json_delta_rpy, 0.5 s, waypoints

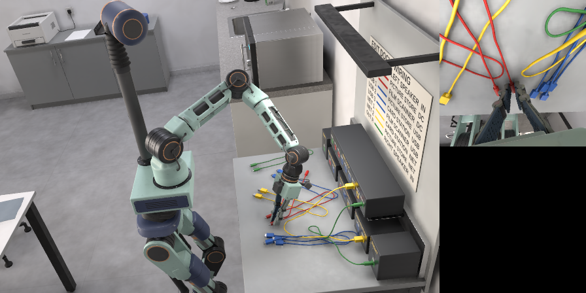R 403 -79 23, -35 -14 -93, 37 -93 0, 11. Base. Camera 313 -1231 1160, -6 83 -55, 99 -2 -13

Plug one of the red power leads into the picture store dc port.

{"arm": {"position": {"x": 6.4, "y": 3.2, "z": 43.2}, "rotation": {"roll": 0.2, "pitch": 0.0, "yaw": 5.4}, "grip": 0.00}, "base": {"forward": 0.1, "left": 0.0, "turn_left": 0.0}}
